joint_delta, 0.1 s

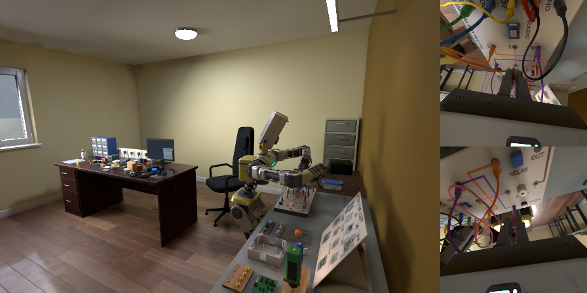R joints 93 31 -91 103 131 -100 -101, 294 -87 129, -63 3 -77, -7 -100 2, 11. L joints 97 46 -93 131 108 -55 -25, 285 20 124, -14 -56 -82, 96 -27 2, 11. Torso joints 319. Base. Camera 503 -1554 671, -46 87 -17, 89 46 -2

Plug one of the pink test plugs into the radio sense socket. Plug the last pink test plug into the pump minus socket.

R440483482486468512456489 L443500467500447542486489 T505 B500500500
